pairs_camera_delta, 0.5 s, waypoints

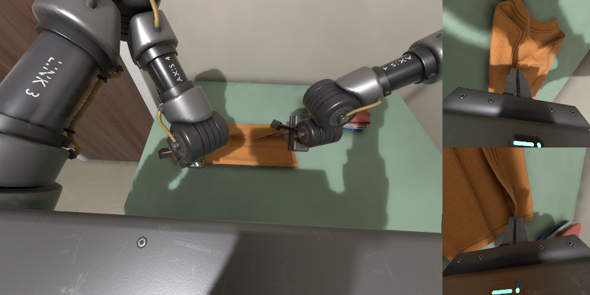R 243 -47 613, 3 -3 100, 4 -100 -3, 3. L -67 3 574, 3 2 100, 5 -100 2, 4. Base. Camera 528, 0 -51 -86

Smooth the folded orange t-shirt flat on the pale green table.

R: position x=+1 y=-1 z=-1 rotation rx=-8.4 ry=-0.6 rz=+0.4 grip=+16 | L: position x=+0 y=-1 z=-1 rotation rx=-5.7 ry=-0.3 rz=-0.3 grip=+14 | base forward=+0 left=+0 turn_left=+0.0
